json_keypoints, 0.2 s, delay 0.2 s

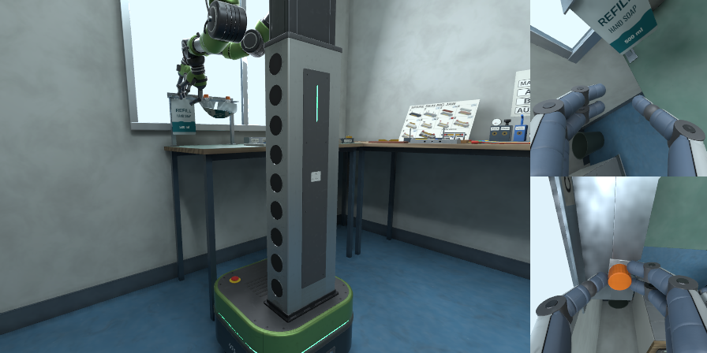R 660 131 1108, -3 18 -98, -99 -17 0, 22, tips 0 -21 145, 12 18 147, -12 19 146. L 465 183 1046, 73 15 -66, -39 -70 -59, 32, tips 0 25 146, 12 -24 147, -12 -24 147. Base. Camera -779 665 864, 79 -59 -15, -60 -80 -1
{"right": {"points": [664.1, 110.1, 1226.5, 681.0, 134.7, 1108.4, 639.4, 127.6, 1108.5], "thumb": [0.0, -20.7, 145.3], "index": [11.5, 18.2, 146.6], "middle": [-11.5, 18.9, 146.5]}, "left": {"points": [376.9, 164.9, 1125.9, 454.6, 164.8, 1030.9, 474.9, 201.0, 1061.5], "thumb": [0.0, 25.1, 145.7], "index": [11.5, -23.5, 146.8], "middle": [-11.5, -23.6, 146.8]}, "base": [0.0, 0.0, 0.000]}

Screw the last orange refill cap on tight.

{"right": {"points": [647.7, 114.0, 1226.4, 668.8, 125.3, 1108.2, 649.5, 137.5, 1108.2], "thumb": [0.0, -8.2, 140.8], "index": [11.5, 7.0, 142.5], "middle": [-11.5, 7.9, 142.4]}, "left": {"points": [376.7, 165.2, 1126.0, 454.4, 165.2, 1031.1, 474.7, 201.2, 1061.5], "index": [11.5, -23.1, 146.0], "middle": [-11.5, -24.1, 147.0]}, "base": [-0.1, 0.1, 0.000]}
